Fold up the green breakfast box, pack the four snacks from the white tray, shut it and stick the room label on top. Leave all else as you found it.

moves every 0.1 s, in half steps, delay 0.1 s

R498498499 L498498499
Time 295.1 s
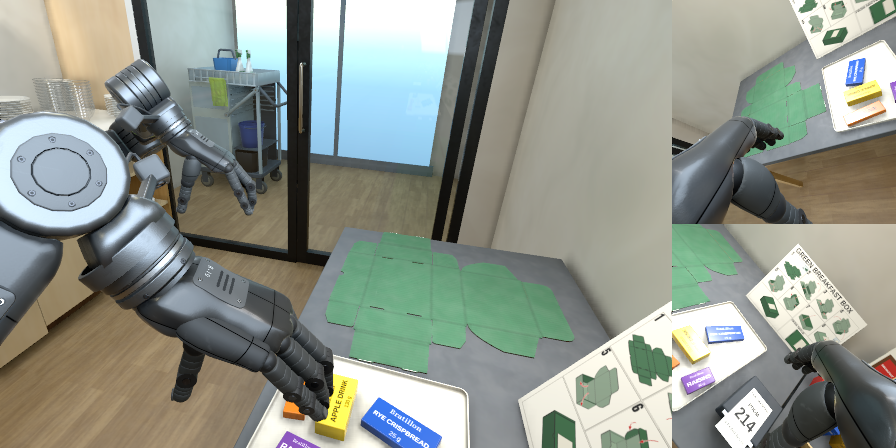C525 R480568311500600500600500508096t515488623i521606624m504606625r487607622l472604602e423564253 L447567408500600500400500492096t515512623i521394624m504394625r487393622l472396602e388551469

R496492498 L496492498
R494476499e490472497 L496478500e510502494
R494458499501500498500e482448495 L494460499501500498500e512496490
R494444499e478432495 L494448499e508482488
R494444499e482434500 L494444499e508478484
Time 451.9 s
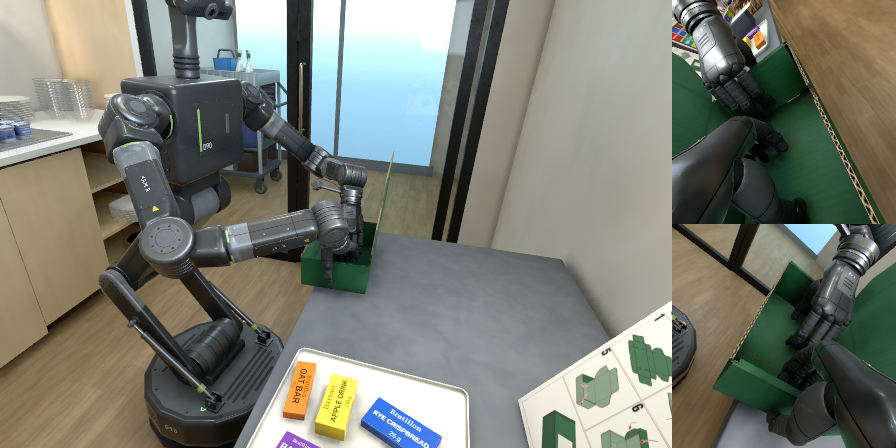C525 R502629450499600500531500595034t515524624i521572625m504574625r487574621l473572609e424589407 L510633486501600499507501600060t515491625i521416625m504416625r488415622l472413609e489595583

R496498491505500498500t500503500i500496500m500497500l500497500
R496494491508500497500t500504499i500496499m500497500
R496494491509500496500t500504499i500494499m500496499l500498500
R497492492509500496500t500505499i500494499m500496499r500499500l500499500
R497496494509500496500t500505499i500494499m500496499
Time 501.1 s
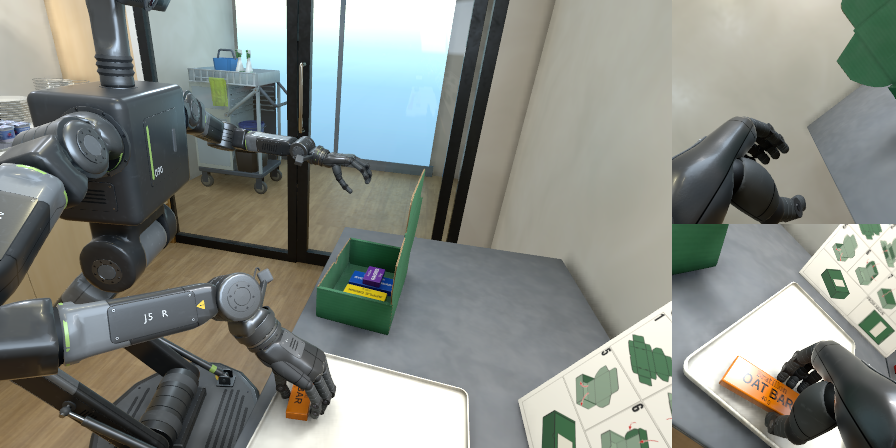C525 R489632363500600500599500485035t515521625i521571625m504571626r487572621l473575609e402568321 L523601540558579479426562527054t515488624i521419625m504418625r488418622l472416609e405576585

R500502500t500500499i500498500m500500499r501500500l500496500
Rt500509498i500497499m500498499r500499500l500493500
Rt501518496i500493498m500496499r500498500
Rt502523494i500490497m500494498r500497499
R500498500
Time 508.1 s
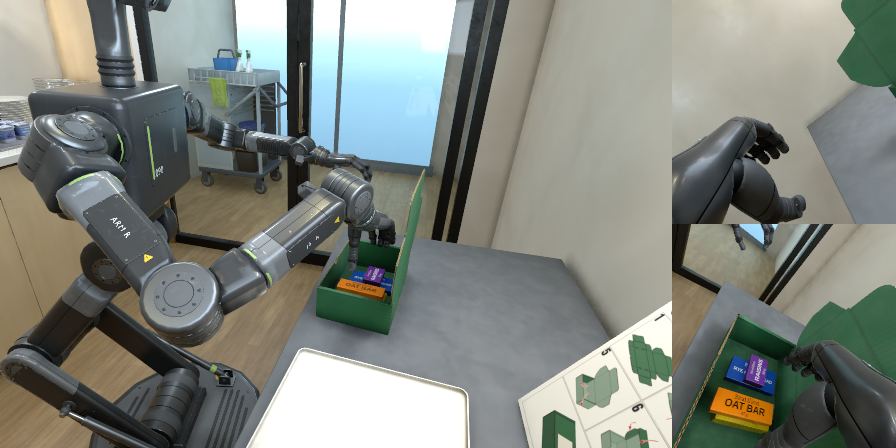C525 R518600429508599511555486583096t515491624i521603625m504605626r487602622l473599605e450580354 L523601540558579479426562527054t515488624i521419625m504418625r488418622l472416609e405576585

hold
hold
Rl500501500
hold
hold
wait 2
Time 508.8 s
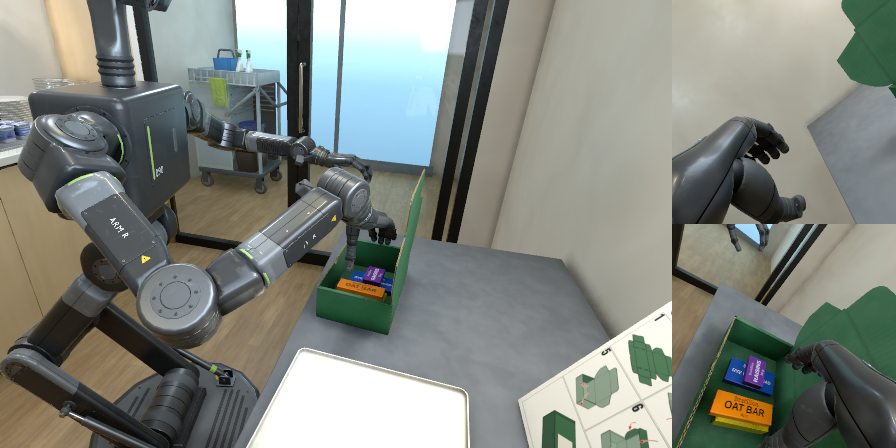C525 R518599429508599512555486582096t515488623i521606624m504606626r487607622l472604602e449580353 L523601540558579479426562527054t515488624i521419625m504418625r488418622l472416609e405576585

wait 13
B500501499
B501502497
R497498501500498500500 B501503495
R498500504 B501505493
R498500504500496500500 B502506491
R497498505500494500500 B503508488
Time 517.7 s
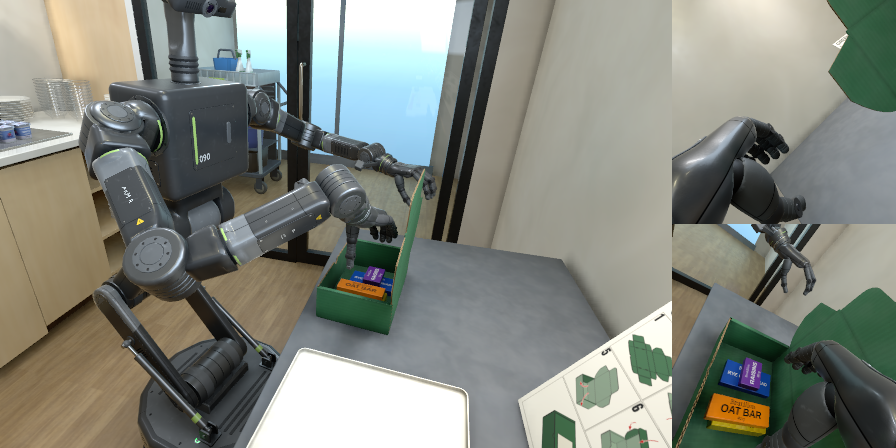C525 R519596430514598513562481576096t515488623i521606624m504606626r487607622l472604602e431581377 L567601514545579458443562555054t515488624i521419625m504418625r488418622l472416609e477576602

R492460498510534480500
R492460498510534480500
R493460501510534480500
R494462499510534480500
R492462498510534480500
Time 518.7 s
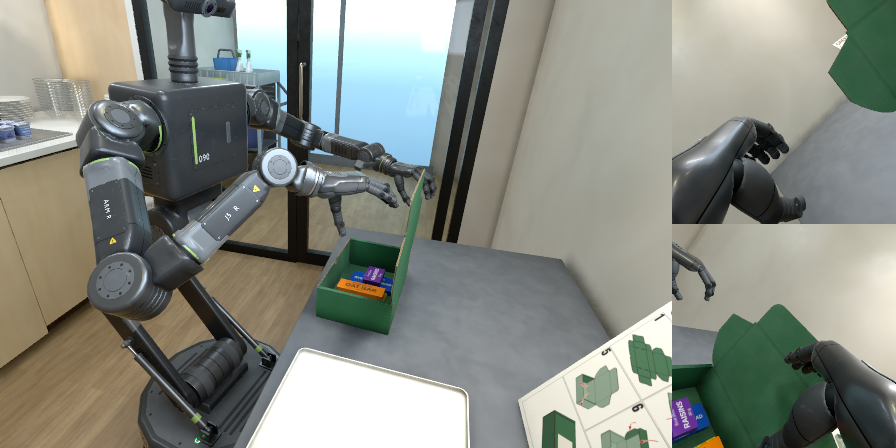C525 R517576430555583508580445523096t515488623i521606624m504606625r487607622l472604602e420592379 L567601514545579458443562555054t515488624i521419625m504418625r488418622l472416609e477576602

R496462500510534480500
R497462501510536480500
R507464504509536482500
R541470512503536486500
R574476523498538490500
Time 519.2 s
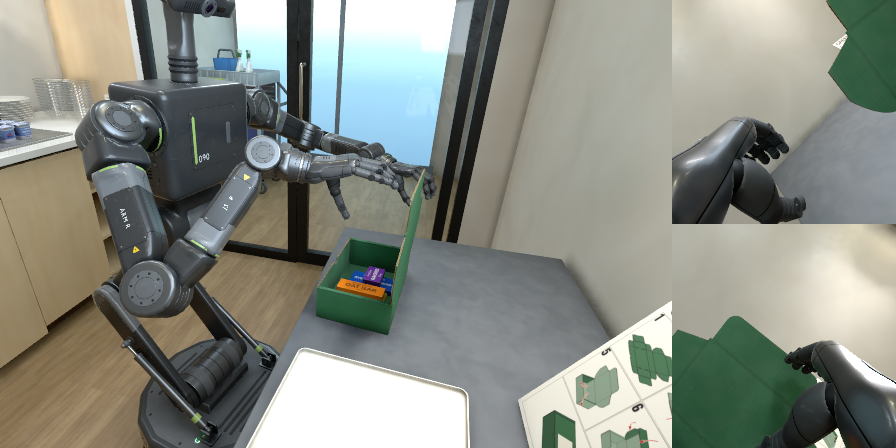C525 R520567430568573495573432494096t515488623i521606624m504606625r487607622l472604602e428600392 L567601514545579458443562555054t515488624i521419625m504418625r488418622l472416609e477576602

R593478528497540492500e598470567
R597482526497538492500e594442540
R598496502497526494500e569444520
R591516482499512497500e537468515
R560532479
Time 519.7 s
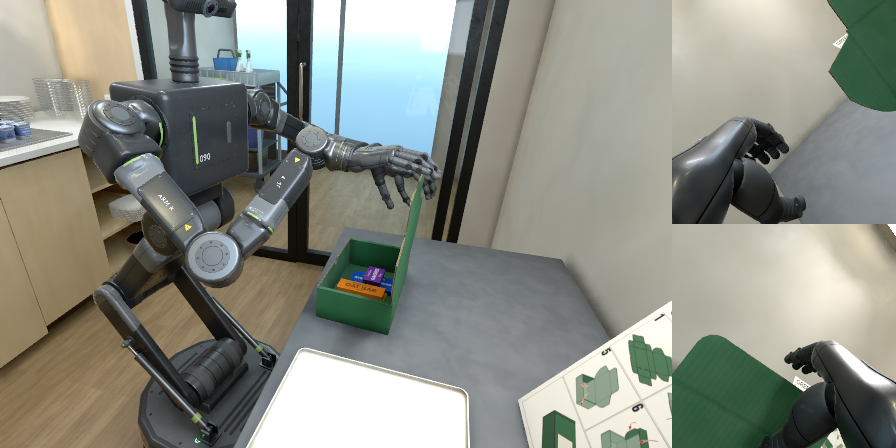C525 R543564433568570476566428477096t515488623i521606624m504606625r487607622l472604602e446592402 L567601514545579458443562555054t515488624i521419625m504418625r488418622l472416609e477577602

R523540490
R501544498
R496540500497500496500
R483528502496500487500
R469514507492500476500l500501500
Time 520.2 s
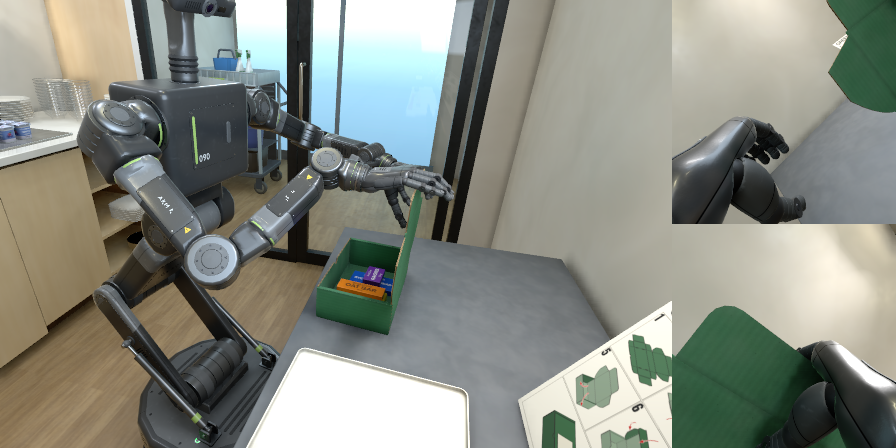C525 R547574432570566475562425477096t515488623i521606624m504606625r487607622l472605602e443596403 L567601514545579458443562555054t515488624i521419625m504418625r488418622l472416609e477576602

R461516509490500472500e456538493
R461524509489500469500e453538496
R465536507492500469500i500499500l499498501e448542500
R471550508492500469500l499497502e445542505
R480566503492500471500
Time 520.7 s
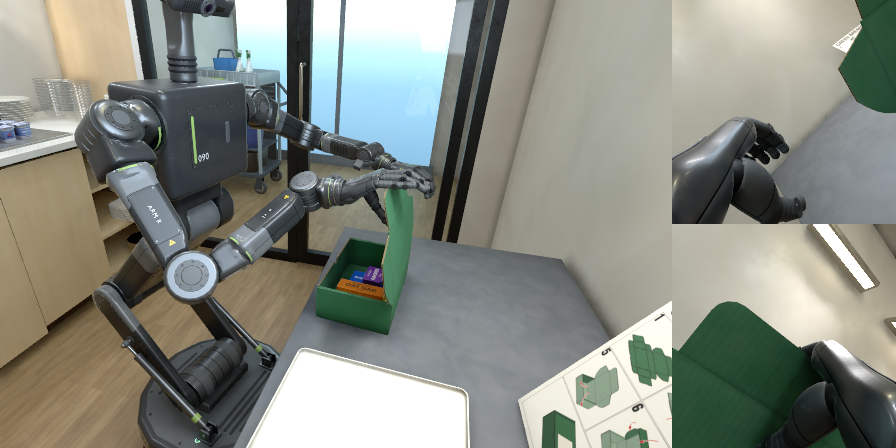C525 R537575435585541468539409487096t515488623i521606624m504606625r487607622l472607600e432605402 L566600514545579458444562555054t515488624i521419625m504418625r488418622l472416609e477576602

R494578499493500469500l499495503
R502574496492500467500
R506568497492498469500l500497502 L498494490
R505544496495498479500 L484476458497498496500
R502516496501498494500 L469458421493496492500
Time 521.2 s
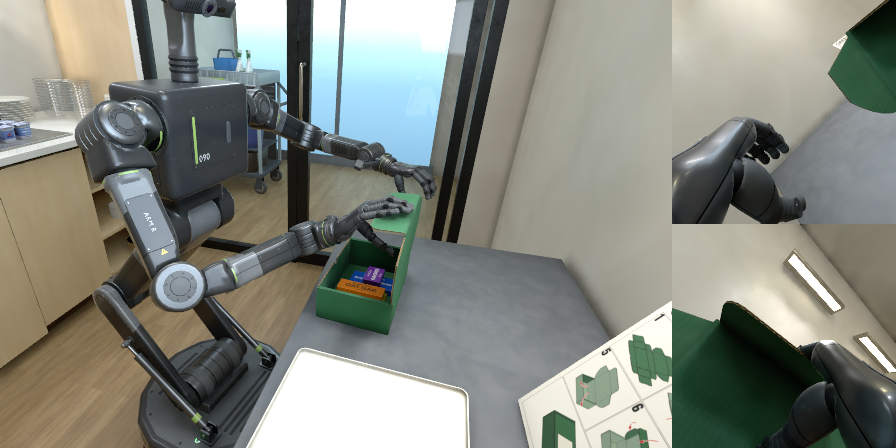C525 R537590435592519466518402495096t515488623i521606624m504606625r487607622l471604603e425610405 L567600513545579458443562555054t515488624i521419625m504418625r488418622l472416609e477577602

R497484496507500513500 L462448404491492491500
R493462496511502526500e501500498 L465444403491492491500
R495446497514500534500l501500500 L476450407493492492500
R499440497515500537500l500501499 L496464412495494493500
R500438496513500536500 L537488425496498495500
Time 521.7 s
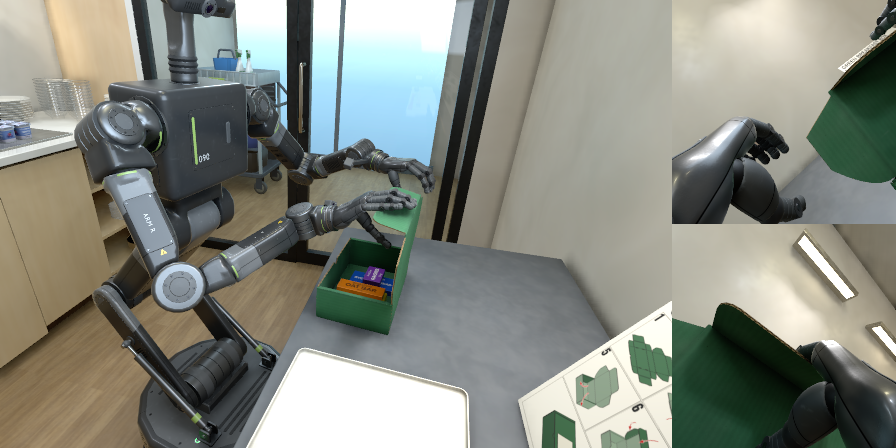C525 R536582435586541469538409486096t515488623i521606624m504607625r487607622l473602603e427609405 L560587487554572456445570546054t515488624i521419625m504418625r488418622l472416609e478604575

R494436495513500536500 L570512444
R476436490513498536500l499503498e546462490 L557516469
R456438484513498536500t500509502i500492502m500497500r500497500l499497502 L524506488
R439460466509494527500t500514502i500487502m500491500r500492500l500492504 L500498500
R430484448505488516500t500516501i500485501m500488500r500489500l500489504
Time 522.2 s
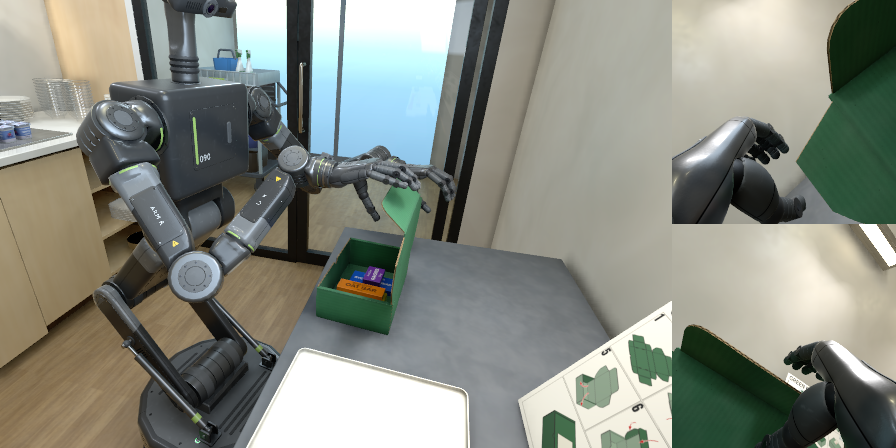C525 R531569433571566475562425478095t515493624i521601625m504605625r487605622l472599605e436602403 L570589479554571455446571546054t515488624i521419625m504418625r488418622l472416609e485604567

R425508427503482508500t500512500i500489500m500488500r500489500l500490503
R424520420500480504500t500510500i500490500m500488500r500489500l500492501e388494403
R423524419501480503500i500496500m500488500r500489500l500495500e369482400
R431524419502480501500t500505500i500501500m500495500r500490500e360468409
R469530421502482501500m500495500r500496500e384460428
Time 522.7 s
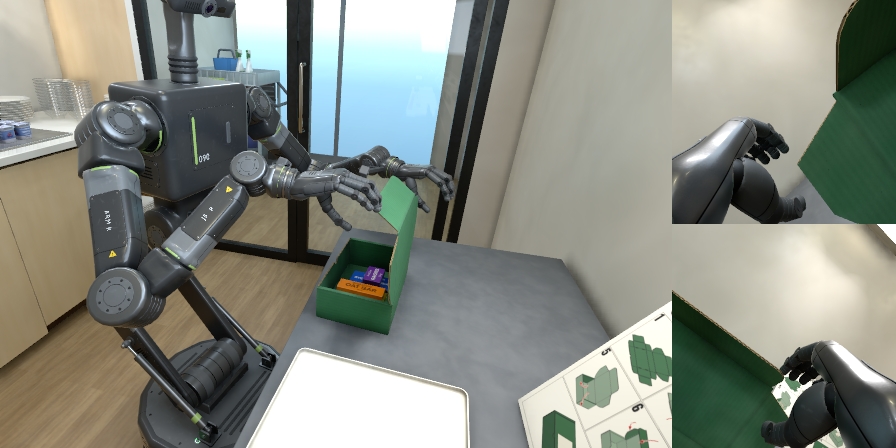C525 R510573413570570488569429489059t515511625i521586626m504584625r488585622l473584609e406599379 L570589479554571454446571546054t515488624i521419625m504418625r488418622l472416609e485604567

R511534418500484500500t500506500i500496500m500499500r500497500
R543540417500484500500t501517498i500489499m500496499
R556540414500484500500t500499500i500498500m500499500
R565538419500488500500i500500499m500499500
R570536430500490500500i500502500
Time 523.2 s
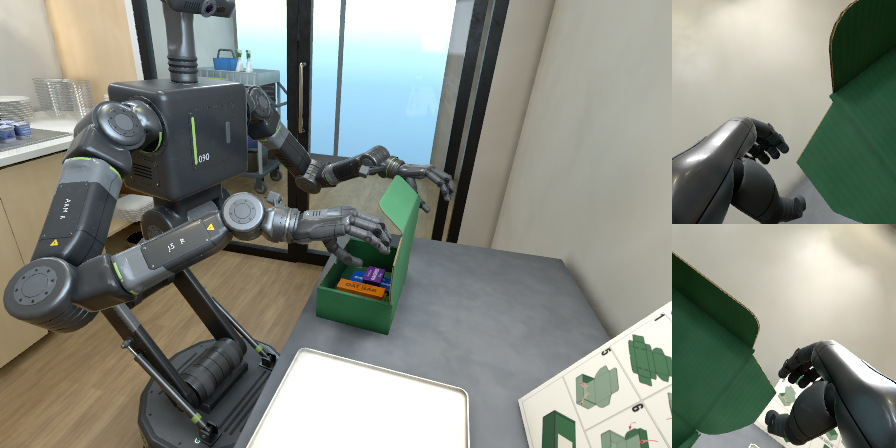C525 R519583392571571498571429498050t515516624i521582625m504581625r488582622l473584609e396588369 L570589479554571455446571546054t515488624i521419625m504418625r488418622l472416609e485604567

R585532454
R591526473
R563514492
R525504499
hold
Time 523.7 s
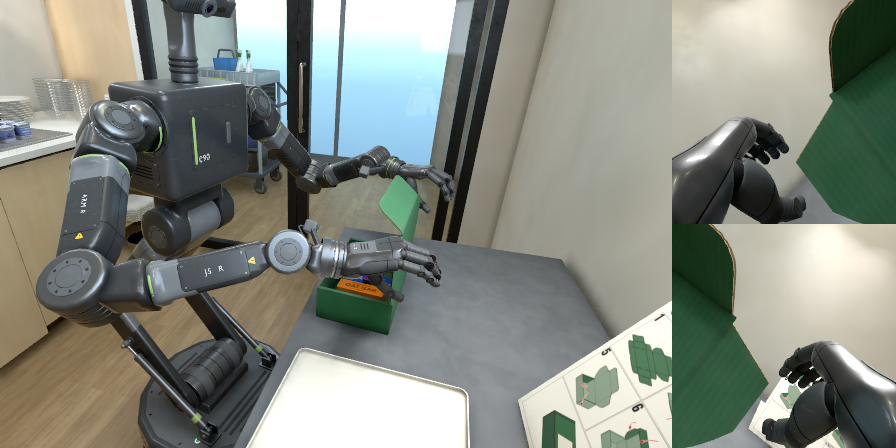C525 R535589384571571500571429500054t515513625i521581625m504581625r488582622l473584609e408585369 L570589479554571455446571546054t515488624i521419625m504418625r488418622l472416609e485604567

hold
hold
hold
R501500503
R501498503 L499498502
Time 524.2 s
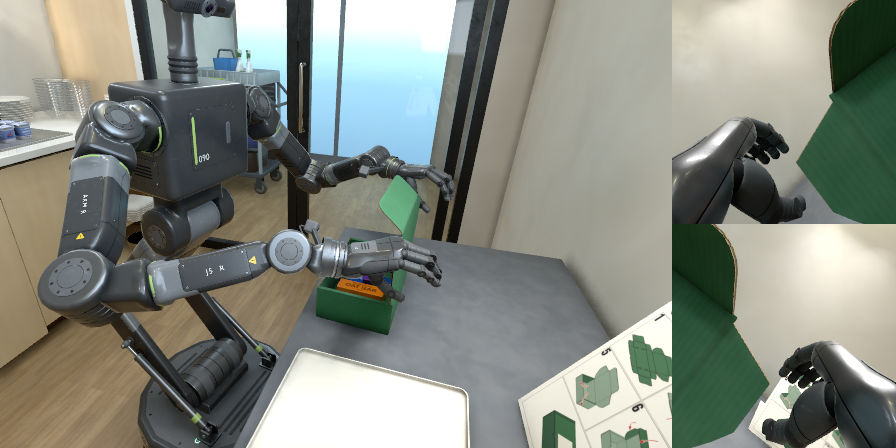C525 R535589384571571500571429500054t515513625i521581625m504581625r488582622l473584609e408586369 L570589479554571455446571546054t515488624i521419625m504418625r488418622l472416609e485604567

R501498503
hold
hold
R497498501
R496498512 L490498493
R492496532 L478498477
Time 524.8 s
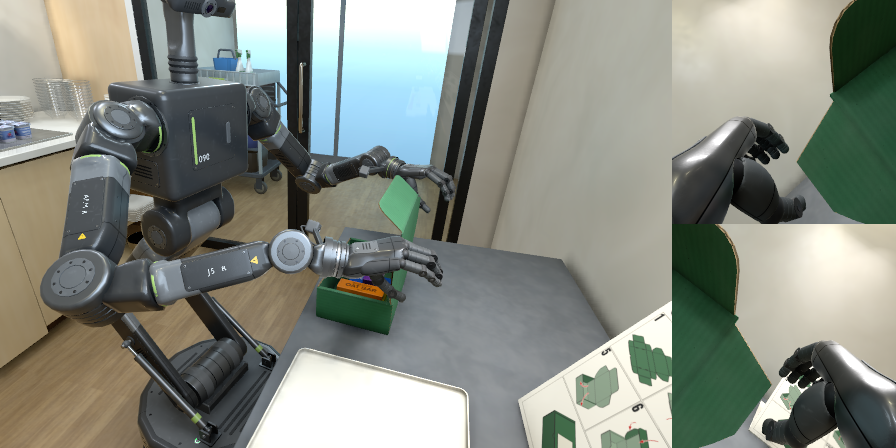C525 R536589385571571500571429500054t515513625i521581625m504581625r488582622l473584609e409586370 L570589479554571455446571546054t515488624i521419625m504418625r488418622l472416609e485604567

R488496541 L467498472
R480498535 L465498480
R475498527 L463498492
R469498525 L460500499
R465500529 L455500499
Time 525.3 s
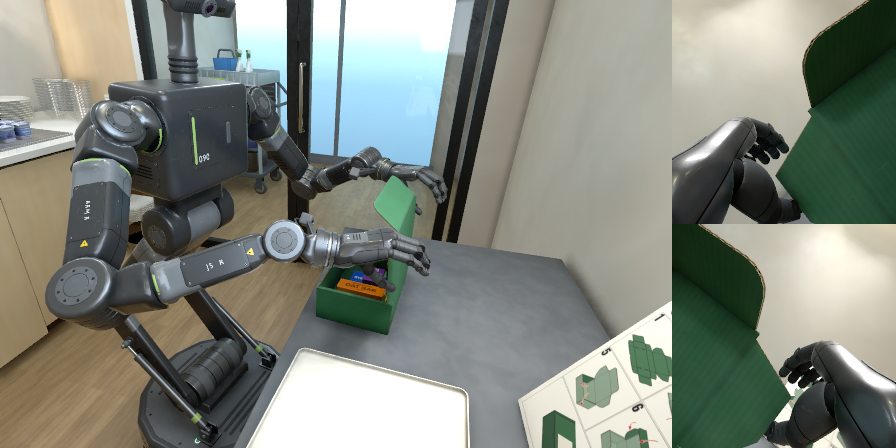C525 R531589393571571500571429500054t511512624i521581625m504581625r488582622l473584609e406591373 L561589475554571455446571546055t511489624i521419625m504418625r488418622l472416609e480609564

R465500533t504500500 L453500496t505499501
R475498539503496504500t506498500i500502500m500502500r500502500l500502500 L455498486500502504500t507501501i500498501m500498501r500498500l500498500
R490494542504490513500t509499500 L463496476504508513500t510500501m500498500
R498494542507486522500t511500501 L473494470510514521500t512499501i500498500m500499500r500498500
R503496538507486526500t510501501 L480496469512514524500t510498501
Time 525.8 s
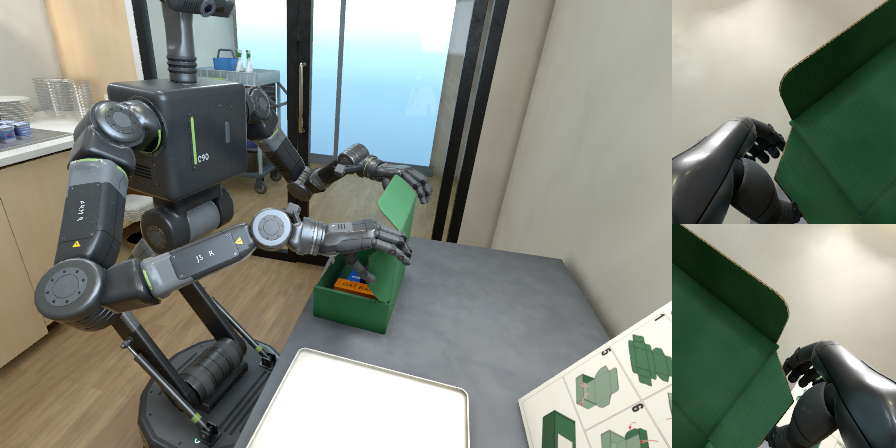C525 R525589402564576505576435503060t513508624i521583625m504583625r487583622l473586609e405589371 L551589472547576455444565551060t514492624i521417626m504416625r488416622l472414609e481608564

R504496531511488526500t508502501i500501500m500501500r500501500l500501500e532452478 L483496471508512529500t507498500m500499500r500499500l500499500
R503496524520490526500 L489496478499508533500t505497500
R501498523529492526500 L488498480494508537500t503498500
R502500526530494525500t502501500i502502500 L486502479493508539500t502498500i502497500
R505502530529492522500t498501500i503500500r500498500l500497500 L485504477492508537500t498497500i503501500m500501500r500502500l500503500
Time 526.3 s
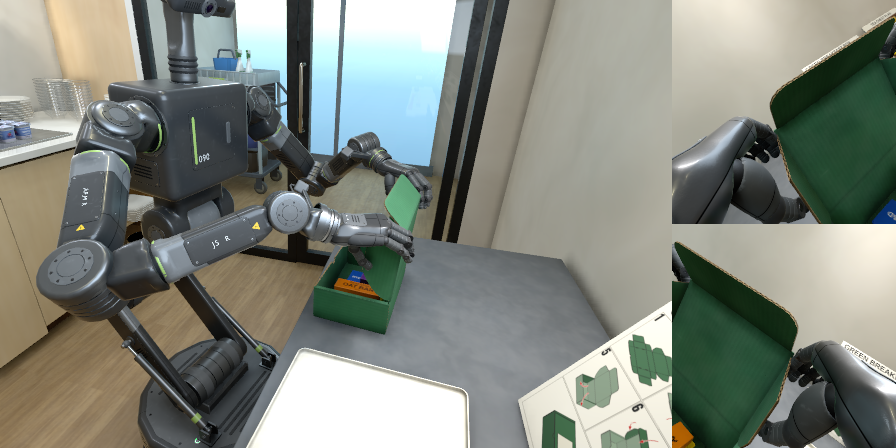C525 R526589408545586524589454499060t518508625i520584625m504584625r487584622l473587609e412580367 L547589467519586453432546556060t518491625i520416625m504416625r488416622l472413609e489604560

R505500521528494519500t498511499i501494500m500497500 L491500482490506533500t498488499i501507500m500503500r500506500l500507500
R503500520527494517500t499522497i501488499m500494499r500494500l500494500 L490500484487504529500t500477497i500513499m500506499r500506500
R503502520528496515500t502533493i500483498m500491498 L490502484484504530500t503467493i500517498m500508498
R504502518533498510500t503527494 L494504486481502528500m500506499
R506504514537500506500i500486498m500491499r500497500l500497500 L499504488476500528500t502483496i500512498m500509499r500503500l500503500
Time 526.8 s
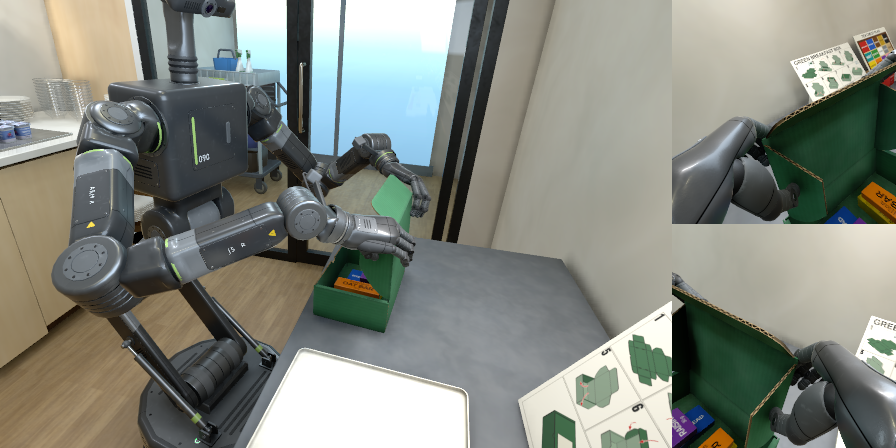C525 R527590412532583545594467494028t514531621i520572624m504576624r488579622l473580609e416579368 L545590463496583444424533555029t515470622i520429624m504423624r488422622l472420609e491603556

R507506513538500504500t502505499i500491499m500493500r500492500l500492500 L499504488473498526500t501497500i500507499m500507500r500509500l500509500
R508506511537502503500t502499501i501494500m500495501r500489500l500489500 L499504488474498525500t500504502i500504500m500505501r500511500l500511500
R510506512530504502500t501499500i500499500m500501500r500497500l500497500 L498504486478498520500t501502501i500500501m500499501r500503500l500502500
R510506512523504503500t500501500i500503500m500504500r500507500l500507500 L502504488483496516500t500498499i500498500m500496500r500493500l500493500
R510506512517502502500t500504499i500500499m500500499r500504500l500504500 L501504489486496513500t501494498i500501499m500500499r500495500l500495500
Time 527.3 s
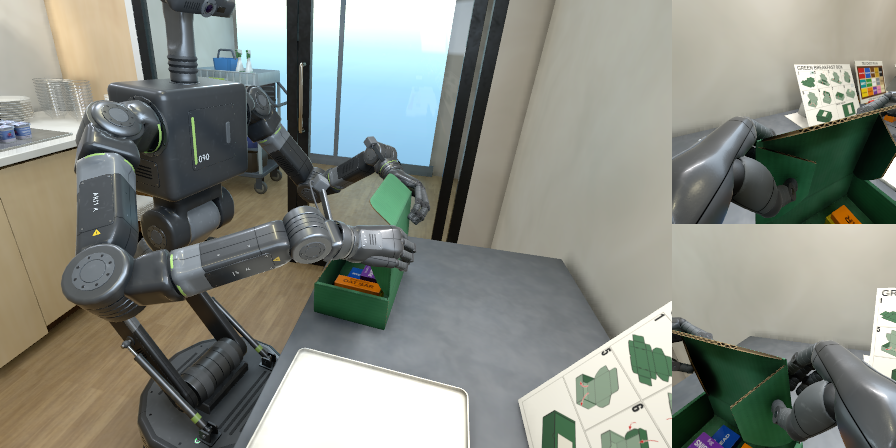C525 R529591416531565569595474483019t514535621i520568624m504571624r487573622l473574609e416584371 L545591459480566428416526547021t514467622i520433624m504429624r488428622l472426609e487608552

R508506511515502501500t501489504i501504501m500500502r500498499l500498500 L501504489490498511500t501494498i500502499m500503499r500500499l500501500
R506504510512502499500i501504502m500498502r500494499l500495500 L503502490492498507500t501510503i501495501m500503501r500506500l500505500
R507502508509500500500m500498501r500495500l500495500 L502500492491500504500i501495502l500505500
R508500506507498499500m500495500r500495500l500495500 L502500492494502503500m500502502r500505500l500505500
R508500506505498498500t502504500i500497500m500499500r500496500l500496500 L502502492495504502500m500504501r500504500l500504500
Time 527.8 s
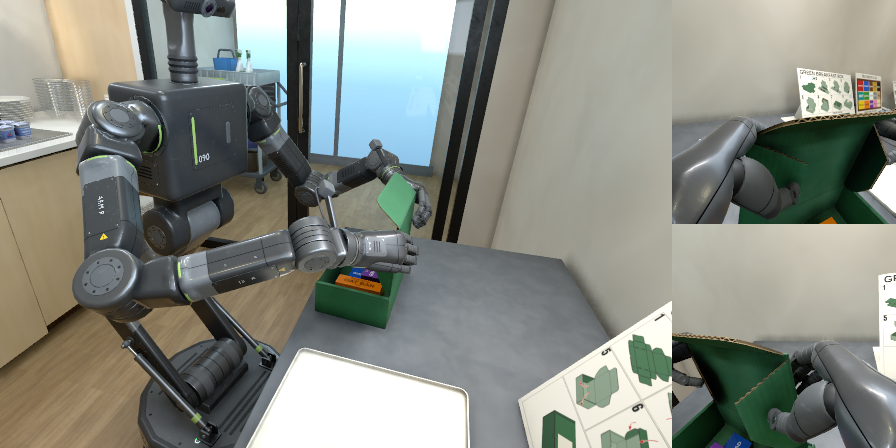C525 R531591418530559575595476480031t513525624i521573626m504569625r487569622l473571609e417587373 L545591456476559423414524545030t515475624i521429625m504431625r488431622l472429609e485609550

R508502506504498497500t502508499i499495499 L502502492496502500500m500505500r500505500l500505500
R507502504500500496500m500501500 L502502492496502498500t500499500i500501500m500500499
R505500503501500494500t502507498i500496499m500498499r500498500l500498500 L500502491498502495500t501491498i500505499m500501499
R506498501499500493500 L500502491t502480495i499511498m500503499
R505498503r500498500 L499502493500500496500t503470490i499515496m500507498
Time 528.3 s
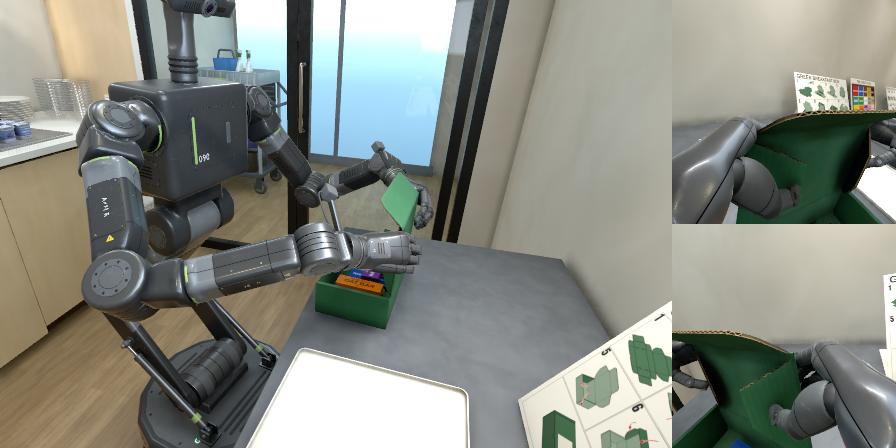C525 R533592419531556577595473481022t514530623i521568625m504567625r488565621l473567609e419588375 L547591455475556421415527546025t515473624i521432625m504435625r488436622l472434609e486609548

Rt501504499 L498502495t503474490i500512496m500506498
Rt502505499i500497499m500499500 Lt501483493i500514495m500507498r500502500l500502500
Rt502506499 Li500515496m500505499r500504500l500504500
Rt502507499i500496499m500499500 Lt501483493i499516495m500505499r500504500
Rt502508499m500499500l500499500 Lt501481492i499516494m500506498r500504500l500504500
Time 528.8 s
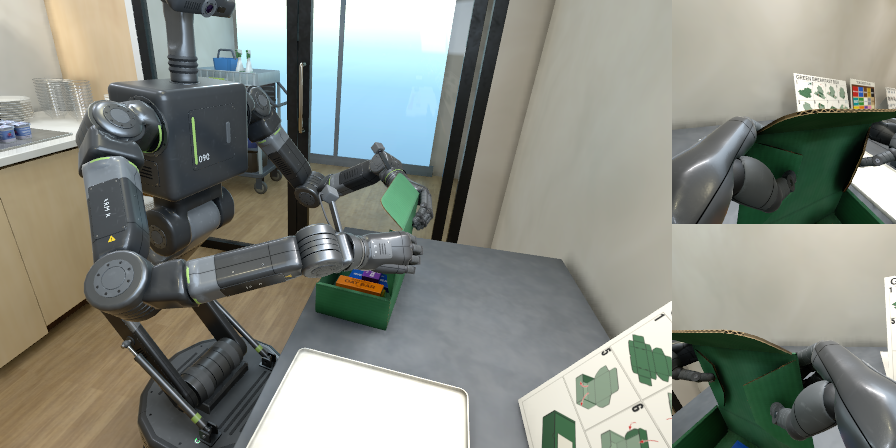C525 R533592419532556576594472481018t514533623i521566624m504565624r488563621l473566609e420589376 L547591454476556421415528545005t517460621i521438624m504442623r488440622l472438609e486609548

Rt502508498i500495499m500498500r500499500 Lt501480492i499517494r500503500
Rt502509498i500494499m500497500l500498500 Lm501506498l501502500
Rt502510497i500493499r500498500 Li500518494m501507498r500502500l501502500
Rt502510497i500492499m500497500l499498500
Rt501510497i499491498m500497499r500498500l499498500 Lt501479490m500508497
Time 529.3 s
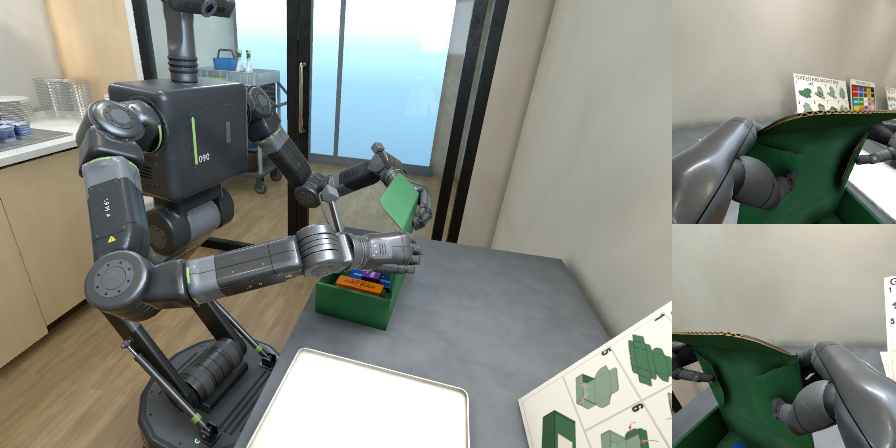C525 R534592419532556576594472481010t515538622i521564624m504562624r488562621l473564609e420589376 L547591454476556421416528545004t517460622i521438625m504443624r488443622l473441609e486609548

Rt501510497i499491498m500497499r500498500l500497500
Rt501511496i500490497m500497499r500498500 L496502498
Rt501511496i500490497r500498500l500498500
Rt501508497i500493498 Lt500485494i499513496m500505498
R494498508501500507500t500502499i500498499m500501500r500501500l500501500 L497502505503502504500t500496498i500504499m500502499
R490498511501500512500t500499500i499500500 L498502512503502506500t500501500i500499500m500499500
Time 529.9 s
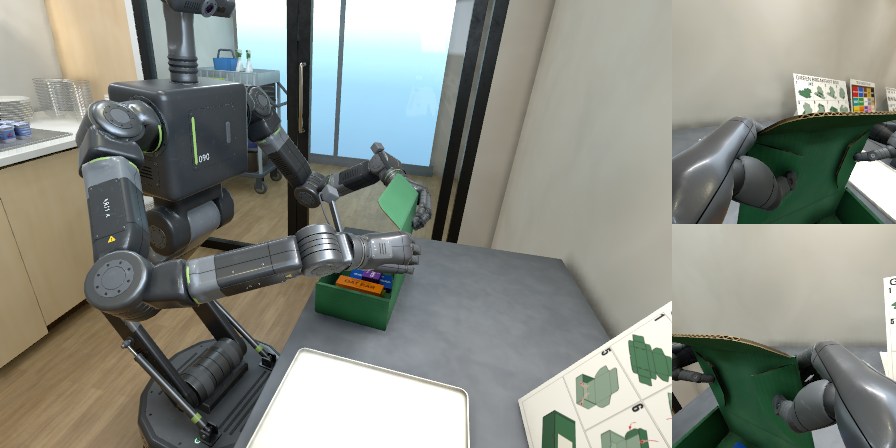C525 R534591419532556576594472481004t515541622i521561624m504558623r488559621l472560609e420589376 L547591454476556421416528545004t517460622i521438625m504443624r488444622l473442609e486609548

R486498511500498513500t500499500i500501500m500502500r500502500l500502500 L500500518504502509500t500501500i500499500m500499500r500498500l500498500
R485496508497498510500m500501500l500501500 L499500520505504507500t500499500i500500499m500501500r500499500l500499500
R486496502493494505500m500501500r500502500l500501500 L499496520505504507500t499500500i500499500m500500499r500499500l500499500
R487494495488492501500t500499500i500501500m500502500r500504500l500503500 L500496518506504505500t499502500i500497500m500497500r500497500l500497500
R488494489487492500500t500488501i500508500m500510501r500509500l500512500 L499496515506504501500t499511500i500491500m500491499r500489500l500487500
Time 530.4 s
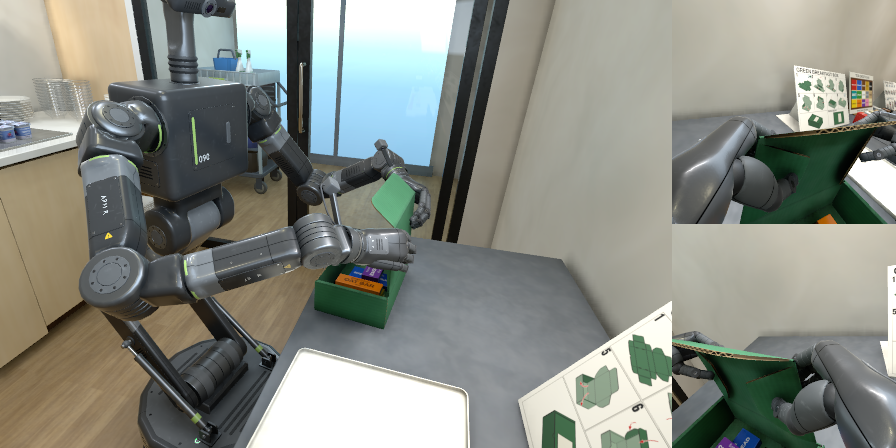C525 R530591420525561575597480484011t515537623i521566625m504562624r488561621l473563609e419585373 L546592458470558424415520549010t517463623i521436625m504440625r488442622l473440609e488607551

R488494489487492500500t500478501i500515500m500512501r500516500l499515500 L498496512506506497500t498508501i500497500m500493500r500491500l500492500
R489494490485492499500t500476500i500515499m500515500l500513500 L496494512505506494500t498513501i500494500m501489500r500491500l500491500
R493494492485492499500t500488500i500502500m500501500r500501500l500501500 L496494512506506492500t498510501m500495501r500494500l500495500
R494494495485494499500t500495500i501500500m500502500r500501500l500502500 L496496512506506492500t498514500i500491500m500493501r500492500l500492500
R494494495485494499500t500499501i500501501m500504501r500505500l500505500 L496496512509508491500t499509500i500495500m500498500r500495500l500495500
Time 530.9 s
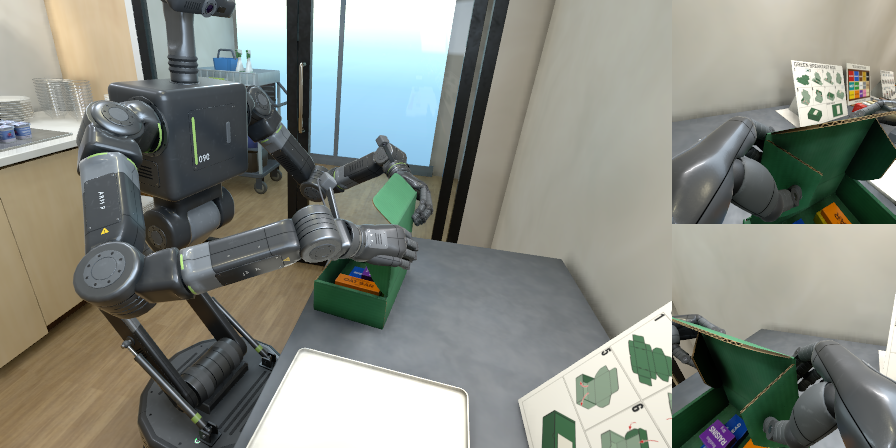C525 R528591418521569569597478493051t515513624i521581625m504577625r487576621l472578609e420583372 L546591461469562428418520554036t515479624i521427625m504428625r488430622l473428610e490605553

R494496495485494499500i500502500 L498494512514510487500t500510500i500494500m500495500r500494500l500494500
R495496493486494497500t500501500m500504500 L501492516519512481500t500507500m500495500r500495500l500495500
R495494493486494497500t500501500 L501490519520512479500t501501500m500494500r500495500l500495500
R494492486485494499500t500499500i500501500m500502500r500502500l500502500 L505488525520512479500i500498500m500495500r500495500l500495500
R487480455483496498500 L521478547517508480500
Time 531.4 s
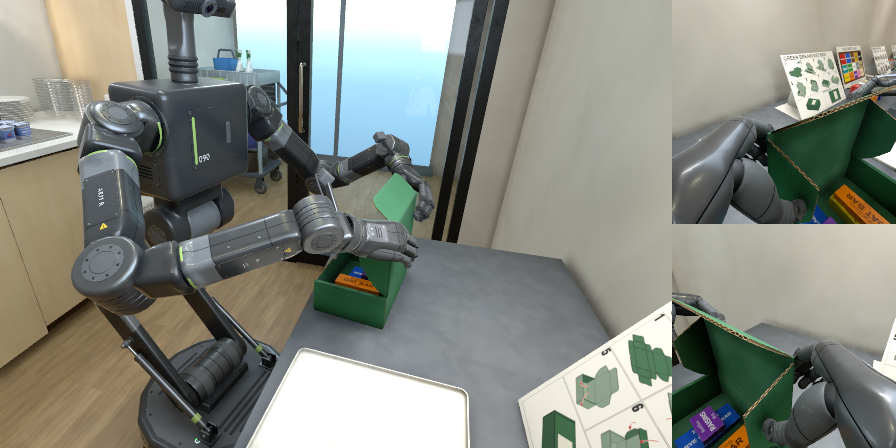C525 R527590415518578560597476502053t515513624i521581625m504581625r487581621l472583609e421579370 L547591466473576442427523565056t514491624i521419625m504420625r487420622l473418610e495599557

R480466422482498495500e478464473 L535468572514504482500
R469450407488498496500i500501500 L536454586508502488500
R464446418494500499500t500501500i500499500m500499500r500499500l500499500 L528452585t500495500i500503500m500503500r500504500l500502500
R477448445491506504500i500499500 L523468568502508496500t500490500i500509500m500509500r500509500l500507500
R492454476486512509500 L521492547504516493500t500487500i500512500m500512500r500512500l500510500
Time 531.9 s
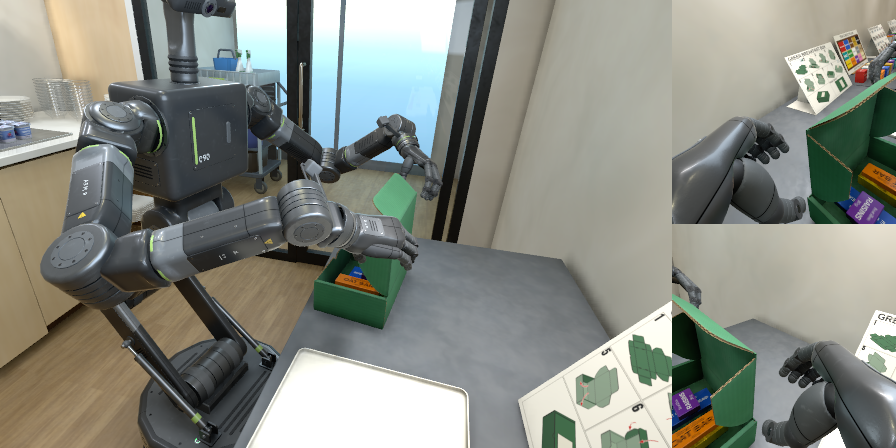C525 R521582398519583552597475505055t515512624i521582625m504582626r487582621l472584609e415572365 L554583483480584449432525569055t515488624i521419625m504419625r487418622l473416610e498592565

R511458506481518515500 L523516525504526488500t500489500i500512500m500512500r500512500l500510499
R520460522477522518500 L523534512505532487500t500491500i500512500m500512500r500513500l500510499
R525460531476524517500 L521544504506534485500t500491500i500511500m500512500r500511500l500511500
R523462530474524516500 L519542503507532483500t500491500i500505500m500505500r500506500l500510500
R521460529474524516500 L519542503507534483500t500497500r500503500l500505500
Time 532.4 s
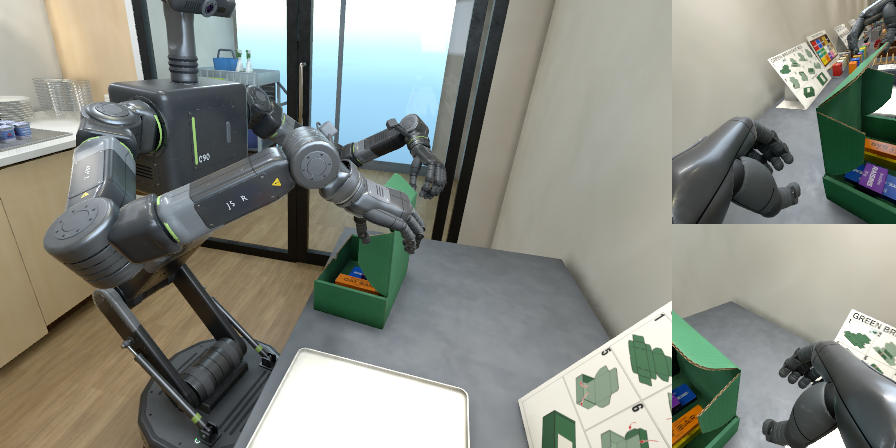C525 R524571398514594532599488491054t515512624i521581625m504581626r487582621l472584609e425559365 L561589490477588458455528584016t515470624i521439626m504439625r487439622l473434609e502588563

R521458529474524516500 L521540504506534485500t501494498i499506498m500503499l500503500
R524460528474524516500 L521542504506534485500t500499500i500503500m500502500
R525462529474524516500 L521542504507532483500t500497499i500502499
R525464533477524515500 L519542503507532483500t501487496i500506498m500503499l500501500
R525470542480520512500 L519540503507532483500t500501501i500499501m500501500
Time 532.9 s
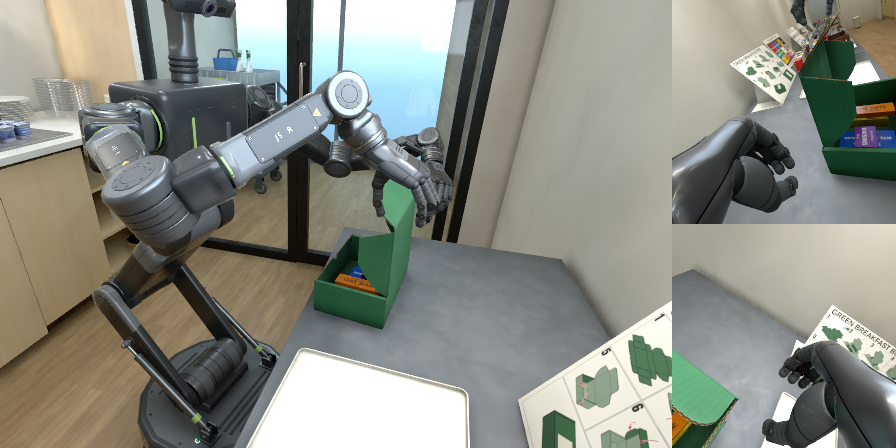C525 R531562404504600508596498471054t515512624i521581625m504581626r487582621l472584609e443545374 L567601491479593469486528595007t515464623i521443624m504441625r487441622l473439609e508583554

R528482567487512507500e560462558 L519540503507534483500t501495499i500502500m500502499
R533494589e559478564 L516536504506532485500t499506503i500496502m500499501
R533500601e555486567 L508522502503520490500i500498501
R534502603e554488573
R534504603e552492579 Lt500501500i500499500m500499500
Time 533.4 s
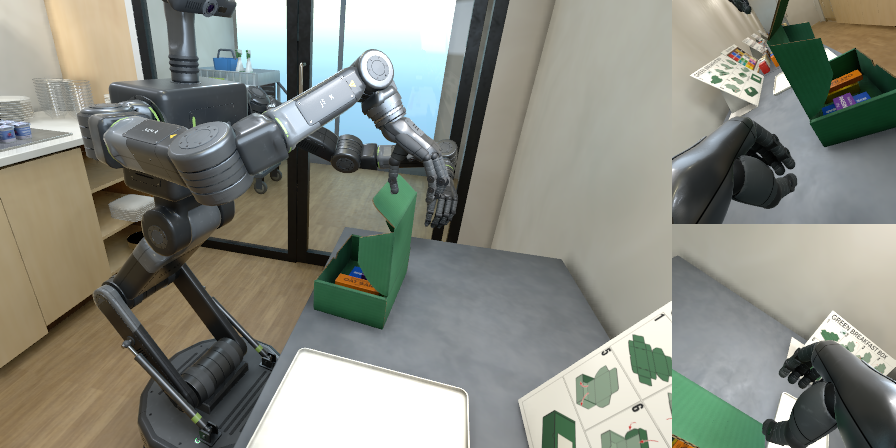C525 R539559424500600500593500464054t515512624i521581625m504581626r487582621l472584609e457539391 L571610492483596477512525596007t515464625i521442626m504442625r487441622l473439609e513577547

R531506604e546492580
R528516602e540498579
R523520591e531494570
R512514556e516492542
hold
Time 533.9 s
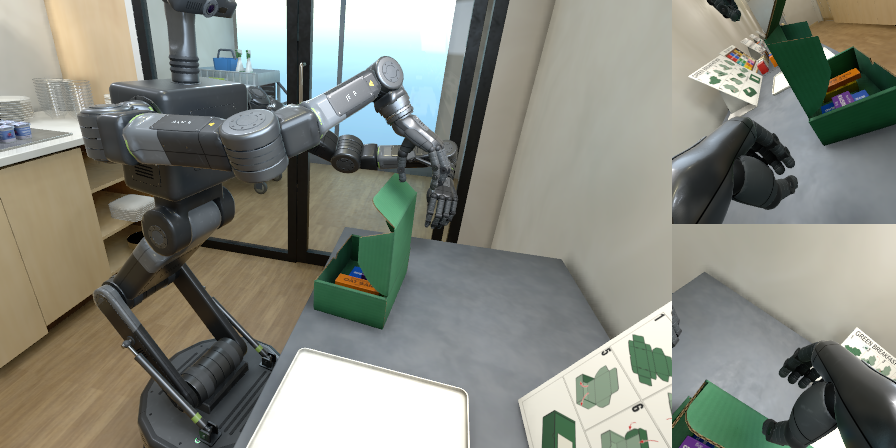C525 R548563449500600500593500464054t515512624i521581625m504581626r487582621l472584609e467537408 L571610492483596477512525596008t515464624i521442626m504442625r487441622l473439609e512577547

hold
R495498497
hold
hold
R496498500 L496496500
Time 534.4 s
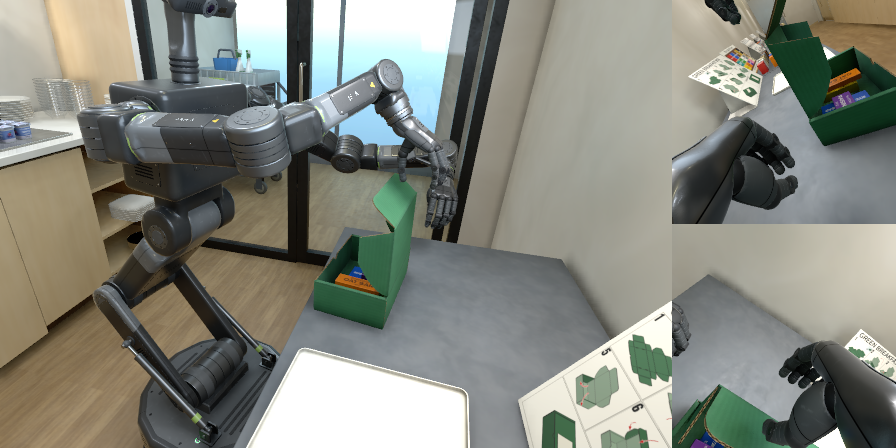C525 R548564450500600500593500464054t515512624i521581625m504581626r487582621l472584609e466536408 L571610492483596477512525596008t515464624i521442626m504442625r487441622l473439609e512577547

hold
R495496497
hold
hold
R493500501
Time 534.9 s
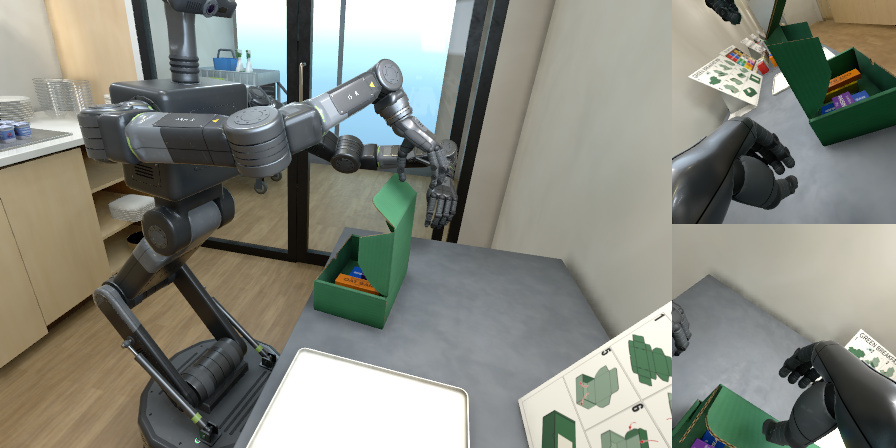C525 R547563450500600500593500464054t515512624i521581625m504581626r487582621l472584609e466536408 L571609492483596477512525596008t515465624i521442626m504442625r487441622l473439609e512577547

R478512509499504497500
R458526516497506496500 L495498493
R443530522497504494500 L488506458
R438526524496502491500 L483514419500502500500
R439526522496500491500t500499500 L482518396502504501500
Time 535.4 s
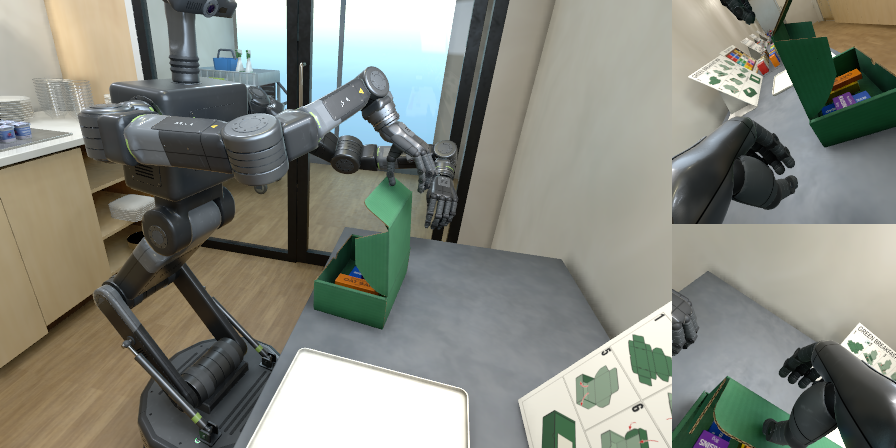C525 R541568453503600499592497462053t515513624i521581625m504581626r487582621l472584609e465540405 L570610489483596477512525596008t515465624i521442626m504442625r487441622l473439609e512578546

R442526521496500491500 L480518395503504499500
R444532521496500491500t500498500 L464520400501504498500
R446538522497500489500e497520494 L449518408
R446542522497500489500t500497500e497520496 L439518414
R449542521496500491500 L439514419
